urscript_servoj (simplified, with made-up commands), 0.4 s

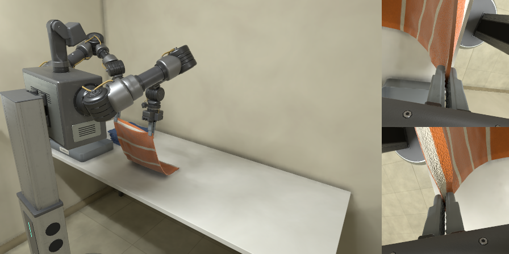R joints 115 16 -120 120 -59 20 -88, 408 -133 303, -16 -3 -99, 98 14 -16, 4. L joints 117 17 -117 128 -56 19 117, 371 121 320, -16 -2 -99, -98 -14 16, 4. Torso joints 867. Base. Camera -431 -1150 850, 70 62 -36, 67 -74 4
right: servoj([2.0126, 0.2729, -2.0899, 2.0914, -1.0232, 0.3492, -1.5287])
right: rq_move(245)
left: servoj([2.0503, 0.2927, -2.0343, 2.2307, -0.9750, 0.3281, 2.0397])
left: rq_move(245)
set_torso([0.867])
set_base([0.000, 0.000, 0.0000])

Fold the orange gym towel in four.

right: servoj([2.0194, 0.2677, -2.0834, 2.0528, -1.0407, 0.4724, -1.5576])
right: rq_move(255)
left: servoj([2.0517, 0.3152, -2.0164, 2.2030, -0.9649, 0.4399, 2.0148])
left: rq_move(241)
set_base([0.000, 0.000, 0.0003])
